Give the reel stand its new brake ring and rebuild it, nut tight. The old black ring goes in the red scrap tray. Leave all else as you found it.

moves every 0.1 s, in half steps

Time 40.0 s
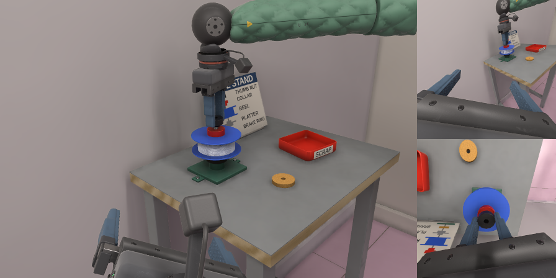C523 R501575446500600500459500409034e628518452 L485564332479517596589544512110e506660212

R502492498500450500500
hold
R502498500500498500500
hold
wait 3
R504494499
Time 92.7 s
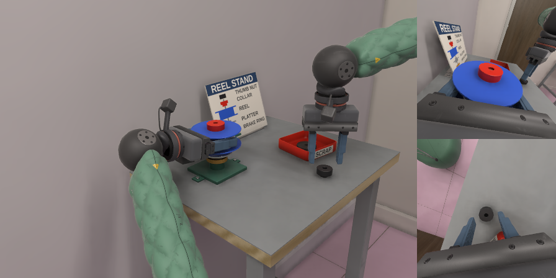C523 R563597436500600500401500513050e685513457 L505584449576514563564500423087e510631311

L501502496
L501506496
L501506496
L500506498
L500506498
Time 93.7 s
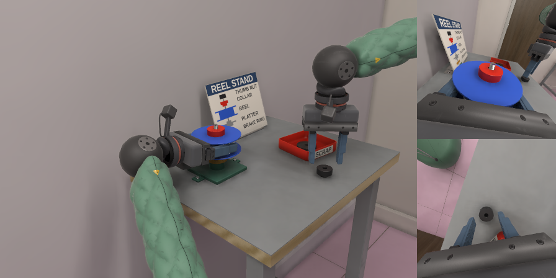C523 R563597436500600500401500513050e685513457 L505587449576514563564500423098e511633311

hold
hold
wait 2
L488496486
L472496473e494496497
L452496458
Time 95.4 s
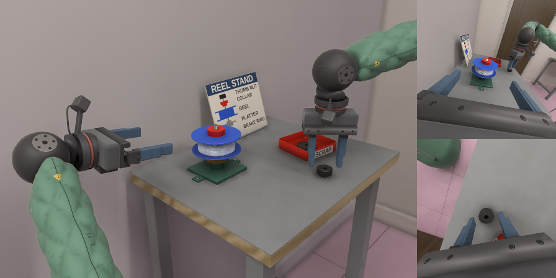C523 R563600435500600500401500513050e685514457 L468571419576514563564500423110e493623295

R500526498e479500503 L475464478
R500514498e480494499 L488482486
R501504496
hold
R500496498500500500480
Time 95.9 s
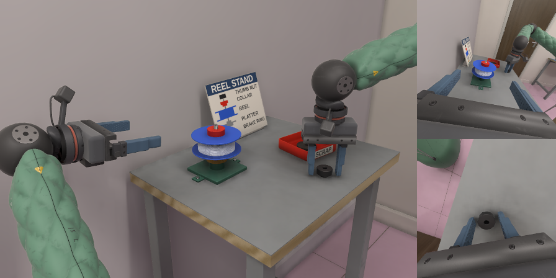C523 R563604435500600500401500513050e683513457 L465567416576514563564500423110e491621294

hold
L500496498
hold
R501496496
hold
R501496496500500500494
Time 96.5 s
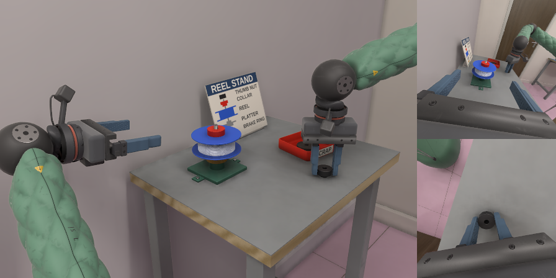C523 R563604435500600500401500513034e683513457 L465566416576514563564500423110e491620294

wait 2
R500480498
R496460499502496500500
R479438503502484500500
R459428503500472500500
R438430508500458500500e438484498
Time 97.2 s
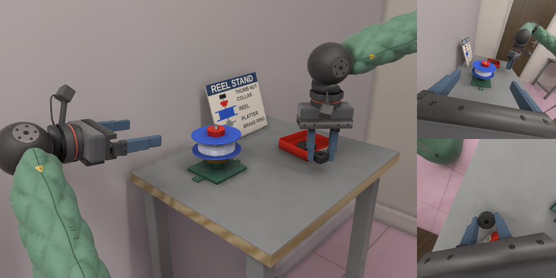C523 R559593436500600500400500502034e681509455 L465566416576514563564500423110e491620294

R429442511500450500500
R425454512500446500500
R423462510500446500500
R423466510502446500500
R423466510502446500500e417510499
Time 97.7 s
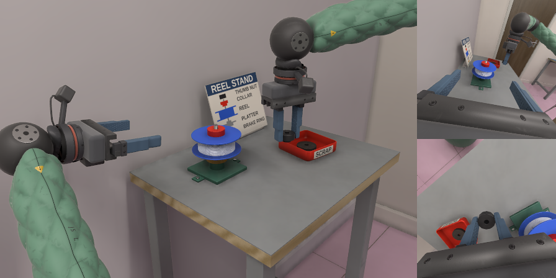C523 R539582440501600500410500456034e664505454 L465566416576514563564500423110e491620294

R425466510500446502500e417512497
R423470512500446502500e416512494
R423470512502446500500e414510490
R423470510502446500500e413514490
R423470510500446500500e413516488
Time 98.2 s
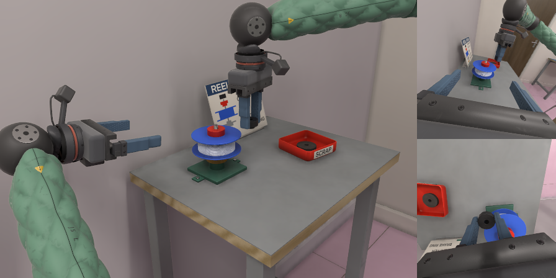C523 R519575443500600500442500419034e645506452 L465566416576514563564500423110e491620294

R427472510500446500500e415518486
R432480509502450502500
R440488508502458502500
R461502506500472500500e442536497
R477510502500482500500e459542503
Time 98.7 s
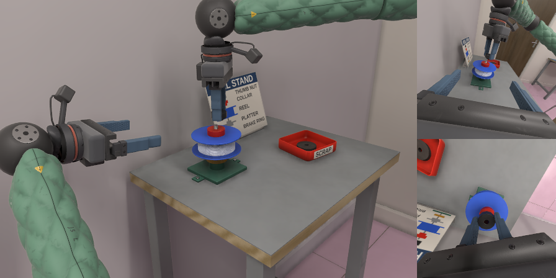C523 R503571446500600500478500402034e630509449 L465566416576514563564500423110e491620294

R492508501e473536506
R498500498
hold
hold
hold
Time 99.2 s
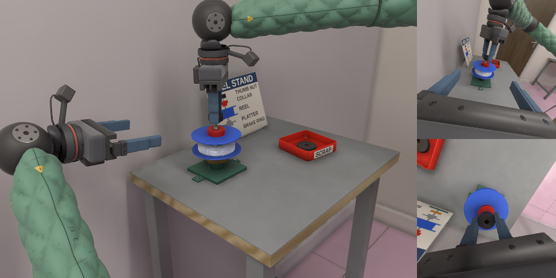C523 R501573446500600500482500402034e629512450 L465566416576514563564500423110e491620294

R500500498
R501502496
R501504496
R501506496
R501508496
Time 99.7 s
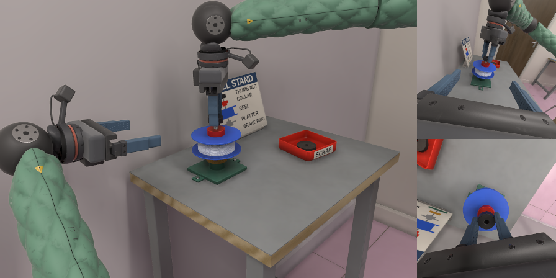C523 R501574446500600500482500402034e629513450 L465566416576514563564500423110e491620294

R501508496
R501508496
R501496496
hold
hold
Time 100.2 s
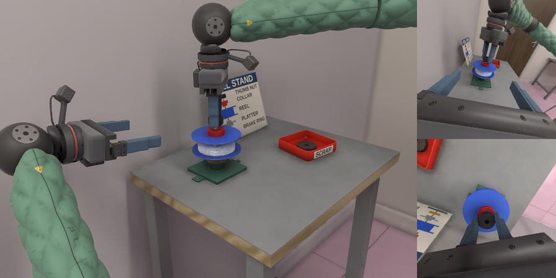C523 R501575446500600500482500402034e629513450 L465567416576514563564500423110e491620294

hold
hold
hold
R501498496500544500500e482514499
R501498496500590500500e482514499
R501498496500610500500e482514499
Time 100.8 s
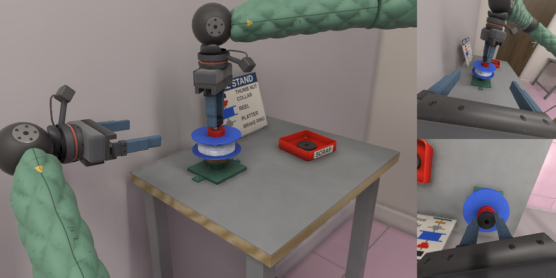C523 R501575446500600500452500412034e629513450 L465566416576514563564500423110e491620294

R501498496500610500500e482510497
R501498496500612500500e482510497
R501498496500612500500e482514499
R501498496500612500500e482516499
R501498496500614500500e482514499
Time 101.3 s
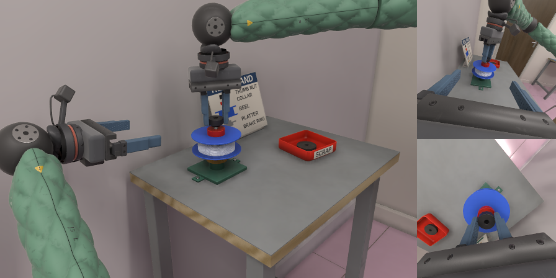C523 R501575446500600500400500494034e629513450 L465566416576514563564500423110e491620294

R501498496500612500500e480512499
R501498496500610500500e480512499
R501498496500612500500e480516499
R501498496500612500500e480516499
R501498496500614500500e480510497
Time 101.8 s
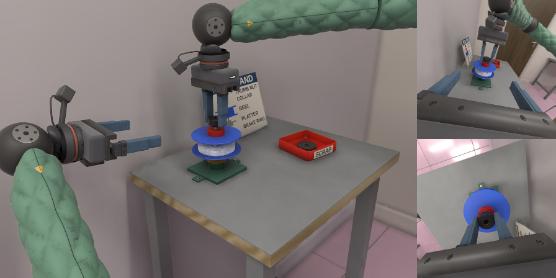C523 R501575446500600500442500582034e629513450 L465567416576514563564500423110e491620294

R501498496500612500500e480510497
R501498496500610500500e480514499
R501498496500610500500e480514499
R501498496500614500500e480514499
R501498496500612500500e480510497
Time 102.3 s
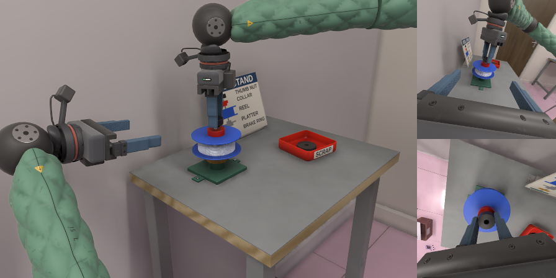C523 R501575446500600500538500593034e629513450 L465566416576514563564500423110e491620294

R501498496500614500500e480510497
R501498496500612500500e480514499
R501498496500612500500e480514499
R501498496500614500500e480514499
R501498496500612500500e480512497
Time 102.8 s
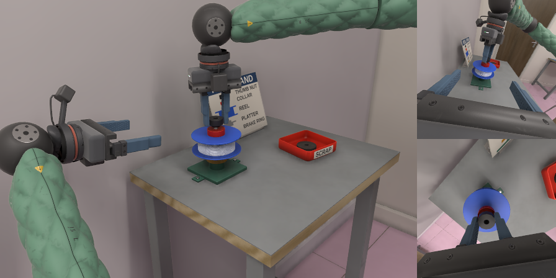C523 R501575446500600500599500516034e629513450 L465566416576514563564500423110e491620294

R501498496500614500500e480512497
R501498496500612500500e480514499
R501498496500612500500e482514499
R501498496500612500500e482514499
R501498496500606500500e482510497
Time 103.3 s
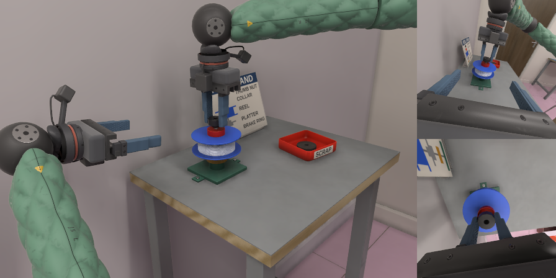C523 R501575446500600500566500425034e629513450 L465566416576514563564500423110e491620294

R501498496500568500500
R501498496500528500500
hold
hold
R501498496500498500510
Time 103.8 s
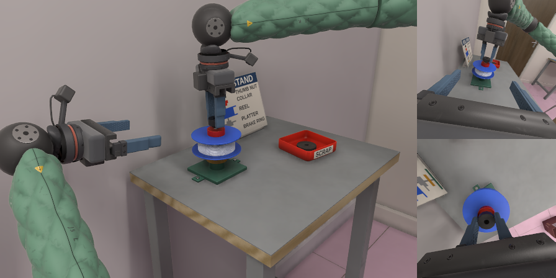C523 R501575446500600500540500408034e629512450 L465566416576514563564500423110e491620294

R501498496500498500508
hold
hold
R500496498500492500500
R500496498500454500500e483528505
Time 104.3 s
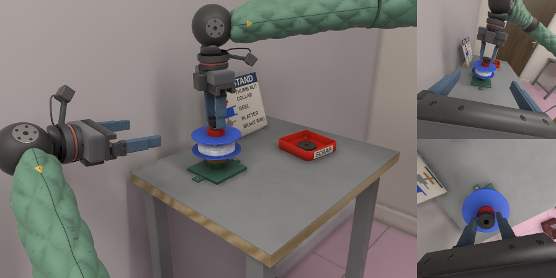C523 R501575446500600500546500411042e629512450 L465566416576514563564500423110e491620294

R500496498500414500500
R500498498500392500500e483536507
R501496496500386500500
R501498496500386500500
R501494496500384500500
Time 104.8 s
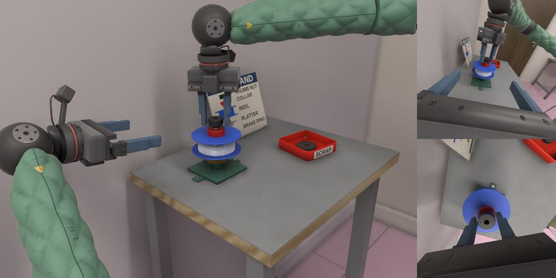C523 R501575446500600500599500488042e629517452 L465566416576514563564500423110e491620294

R501496496500386500500
R500496498500388500500
R500498498500384500500
R500498498500386500500e485506495
R501498496500386500500
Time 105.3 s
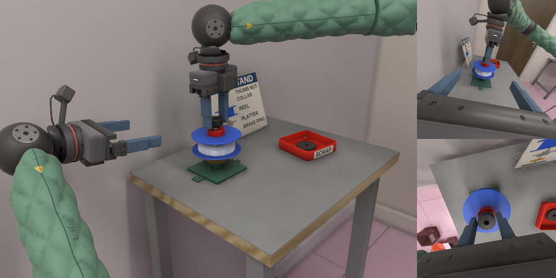C523 R501576446500600500562500579042e628517452 L465566416576514563564500423110e491620294

R501494496500386500500
R501494496500386500500
R502496498500388502500
R502498498500388500500e484508497
R500498498500386500500
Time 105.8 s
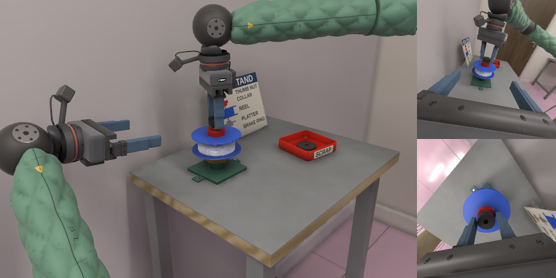C523 R501576446500600500465500594042e629517452 L465566416576514563564500423110e491620294

R499496496500384500500
R501496496500386500500
R501496496500386500500e483508495
R500498498500388500500
R500496498500384500500
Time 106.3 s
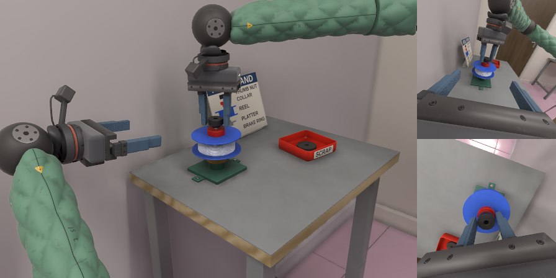C523 R501576446500600500402500518042e629517452 L465566416576514563564500423110e491620294

R501496496500386500500e482508497
R501496496500386500500
R501496496500388500500
R502496498500384500500e482510497
R502498498500384500500
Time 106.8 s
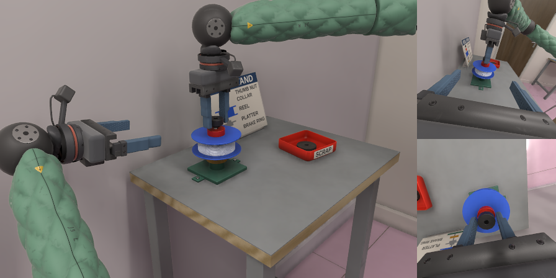C523 R501575446500600500434500425042e629517452 L465566416576514563564500423110e491620294

R501496496500388500500
R501496496500396500500e480510497
R500496498502432500500
hold
R501496496500496500500
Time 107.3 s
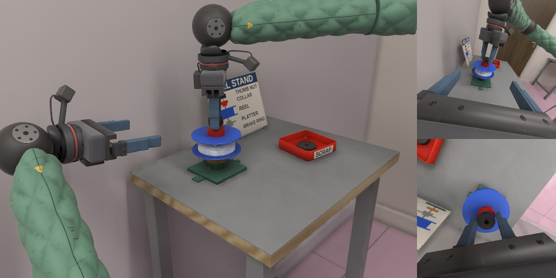C523 R501575446500600500490500401042e629517452 L465566416576514563564500423110e491620294

R501496496500500500488
hold
hold
hold
R501496496500508500500
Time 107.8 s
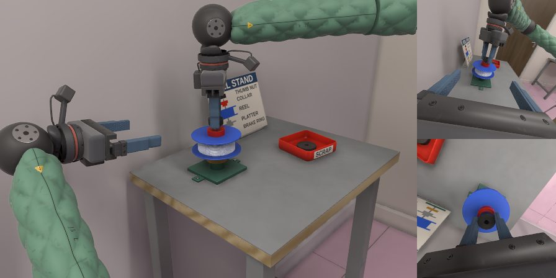C523 R501575446500600500489500401034e629517452 L465566416576514563564500423110e491620294

R501496496500546500494
R501496496500588500500e481494491
R501496496500608500500
R501496496500614500500e481498491
R501496496500614500500e481508495
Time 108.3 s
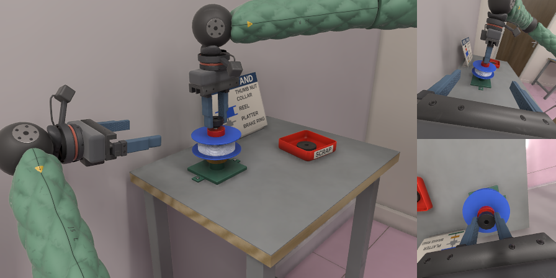C523 R501575446500600500420500440034e629513450 L465566416576514563564500423110e491620294

R501496496500612500500e482514499
R501496496500614500500e482512499
R501496496500612500500e480512499
R501496496500614500500e480512497
R501496496500614500500e482512497
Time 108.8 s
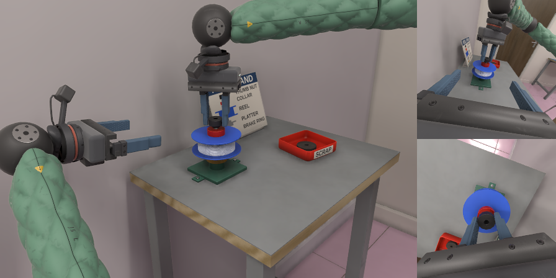C523 R501576446500600500407500537034e629513450 L465566416576514563564500423110e491620294

R501496496500612500500e480514499
R501496496500614500500e482514499
R501496496500614500500e480514499
R501496496500614500500e480512497
R501496496500612500500e482514499
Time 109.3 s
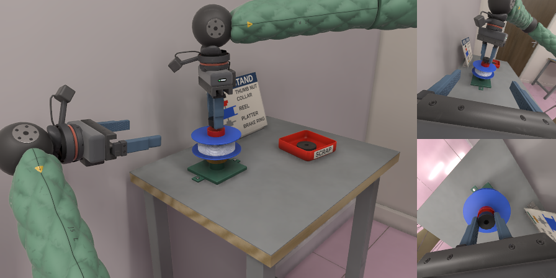C523 R501576446500600500483500599034e629513450 L465566416576514563564500423110e491620294

R501496496500614500500e480512499
R501496496500612500500e480512499
R501496496500612500500e480512497
R501496496500612500500e480512497
R501496496500612500500e480510497
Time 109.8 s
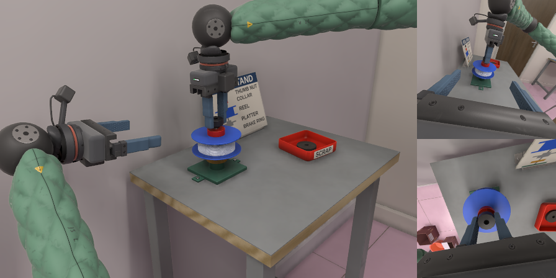C523 R501576446500600500575500566034e629513450 L465566416576514563564500423110e491620294

R501496496500614500500e480514499
R501496496500614500500e480514499
R501496496500614500500e480514499
R501496496500614500500e480514499
R501496496500614500500e480514499
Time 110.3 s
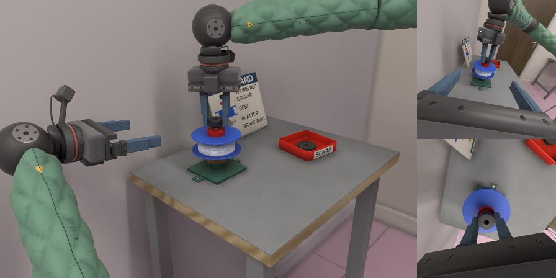C523 R501576446500600500596500470034e629513450 L465566416576514563564500423110e491620294

R501496496500612500500e480510497
R501496496500614500500e480512497
R501496496500606500500e480514499
R501496496500568500500
hold
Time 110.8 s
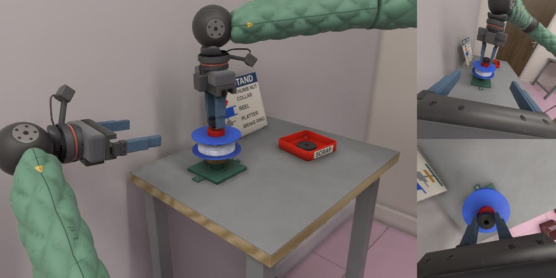C523 R501576446500600500544500410034e629513450 L465566416576514563564500423110e491620294

hold
hold
R501496496500500500510
R501496496500500500508
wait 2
R500498498500492500500
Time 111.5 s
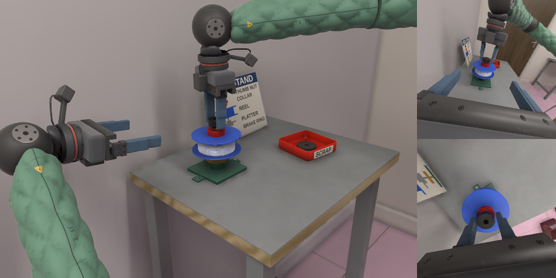C523 R501576446500600500544500410042e629512450 L465566416576514563564500423110e491620294

R500498500500454500500e481526503
R500496498500412500500e483532505
R502496498500392500500e483536507
R501496496500388500500
R501498496500386500500
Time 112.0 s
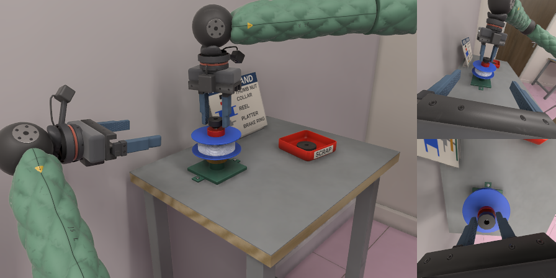C523 R501576446500600500592500461042e629517452 L465566416576514563564500423110e491620294

R501496496502384500500
R501496496502386500500
R500496498500386500500
R500496498500386500500
R500498498500384500500e483506495
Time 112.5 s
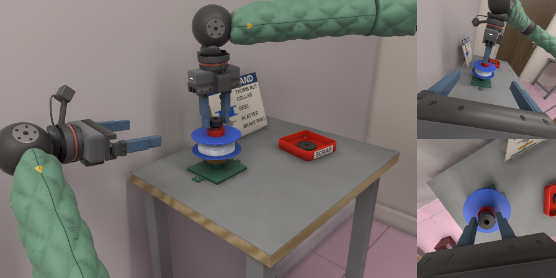C523 R501576446500600500580500560042e629518452 L465566416576514563564500423110e491620294

R501498496500388500500
R501496496500388500500
R501494496500388500500
R502496498500388500500
R502496498500388500500e482508497
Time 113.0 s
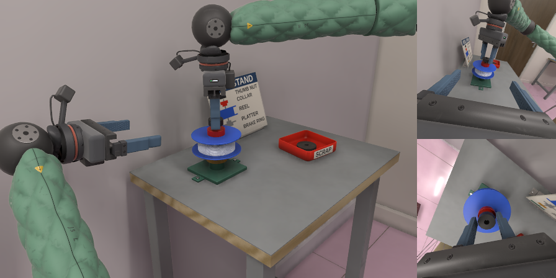C523 R501576446500600500491500600042e629518452 L465566416576514563564500423110e491620294

R500498498500386500500
R499496496500384500500
R501498496500386500500e483506495
R501496496500388500500
R501494496500386500500
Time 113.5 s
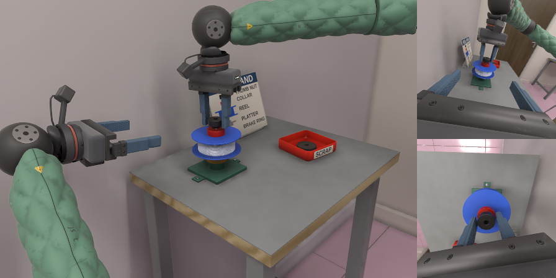C523 R501576446500600500410500544042e629517452 L465566416576514563564500423110e491620294

R500496498500386500500
R502498498500388500500e484510497
R502498498500384500500
R501494496500384500500
R501496496500386500500e480510497
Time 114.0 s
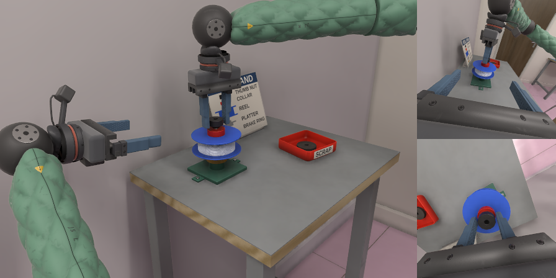C523 R501576446500600500417500445042e629517452 L465566416576514563564500423110e491620294

R501496496500386500500
R500496498500384500500
R500496498500394500500e480510497
R500498498500432500500
hold
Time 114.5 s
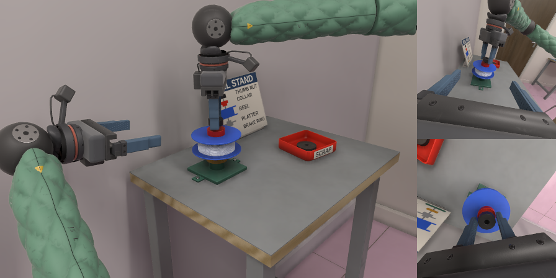C523 R501576446500600500491500400042e629517452 L465566416576514563564500423110e491620294

R501496496
R501496496502500500488
hold
R501496496500500500500
hold
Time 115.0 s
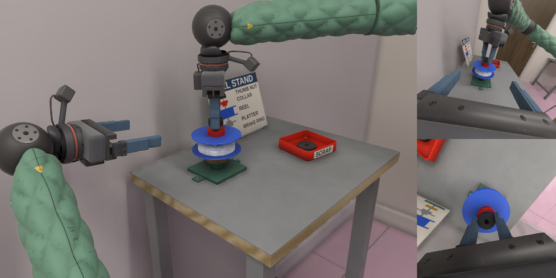C523 R501576446500600500493500400035e629517452 L465566416576514563564500423110e491620294

hold
hold
R501496496500508500494
R501496496500546500500
R501496496500588500500e481494491
R501496496500608500500
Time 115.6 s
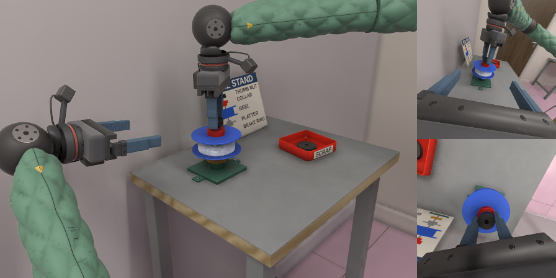C523 R501576446500600500463500407034e629515451 L465566416576514563564500423110e491620294

R501496496500614500500e481500493
R501496496500614500500e482510497
R501496496500612500500e482510497
R501496496500612502500e482508497
R501496496500612502500e482514499
